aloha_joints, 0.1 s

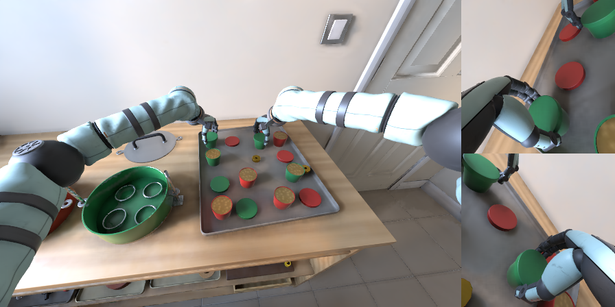R joints 112 43 -99 69 105 -49 44, 701 -71 48, 0 0 -100, 91 41 0, 54, tips 13 7 104, 18 73 105, 4 73 105. L joints 92 47 -65 74 89 -71 49, 698 123 47, 0 0 -100, -94 34 0, 55, tips 13 -6 104, 18 -74 105, 3 -73 105. Torso joints 153. Base. Head 4 29. Camera 217 6 418, 73 6 -69, 7 -100 -2
[1.608, 0.827, -1.133, 1.288, 1.555, -1.241, 0.856, 0.68, 0.013, -0.006, 0.104, 0.018, -0.074, 0.105, 0.003, -0.073, 0.105, 1.955, 0.746, -1.721, 1.202, 1.828, -0.861, 0.761, 0.67, 0.013, 0.007, 0.104, 0.018, 0.073, 0.105, 0.004, 0.073, 0.105, 0.153, 0.000, 0.000, 0.000, 0.068, 0.504]

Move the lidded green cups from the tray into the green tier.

[1.610, 0.830, -1.133, 1.291, 1.557, -1.244, 0.859, 0.48, 0.014, -0.024, 0.103, 0.017, -0.064, 0.105, 0.003, -0.067, 0.104, 1.957, 0.748, -1.720, 1.205, 1.830, -0.864, 0.763, 0.47, 0.014, 0.023, 0.103, 0.018, 0.062, 0.104, 0.004, 0.067, 0.104, 0.153, 0.000, 0.000, 0.000, 0.068, 0.506]
